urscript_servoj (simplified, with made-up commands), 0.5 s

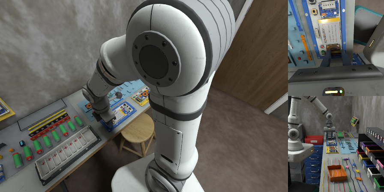R joints -29 3 134 0 42 96, 357 163 22, 0 0 -100, -92 -39 0, 30. Torso joints 349. Camera -3 120 557, 63 -26 -73, -38 -92 0
servoj([-0.5046, 0.0584, 2.3424, -0.0039, 0.7393, 1.6819])
rq_move(185)
set_torso([0.349])

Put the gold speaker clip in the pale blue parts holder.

servoj([-0.5046, 0.0480, 2.3382, -0.0037, 0.7534, 1.6819])
rq_move(205)
